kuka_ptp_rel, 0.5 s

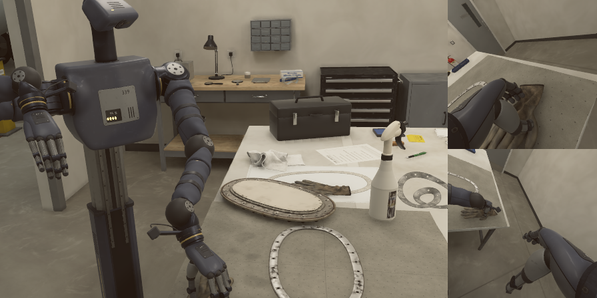R joints 110 82 -87 141 -102 83 -121, 400 -281 352, 0 0 -100, 100 0 0, 96, tips 15 -12 123, 21 106 124, 4 106 125, -13 107 122, -28 104 102. L joints 56 -8 -65 40 10 -55 77, 697 -63 34, 12 -17 -98, -96 -26 -7, 52, tips 15 -13 124, 21 -80 126, 4 -80 125, -12 -81 121, -27 -83 109. Torso joints 903. Camera 1464 -494 719, -79 52 -32, 56 82 -4

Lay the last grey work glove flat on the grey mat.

R: PTP_REL {A1 0.10, A2 -0.22, A3 0.08, A4 0.03, A5 0.09, A6 0.19, A7 0.19}
L: PTP_REL {A1 2.72, A2 4.15, A3 -4.45, A4 8.17, A5 5.30, A6 -5.14, A7 1.84}
L: GRIP(55.8)
L: SET_thumb({thumb_x -0.1, thumb_y 1.6, thumb_z -0.1})
L: SET_index({index_x -0.3, index_y -1.3, index_z 0.8})
L: SET_middle({middle_x 0.0, middle_y -2.2, middle_z 0.3})
L: SET_ring({ring_x -0.1, ring_y -1.3, ring_z -0.6})
L: SET_little({little_x 0.0, little_y -1.8, little_z 0.0})
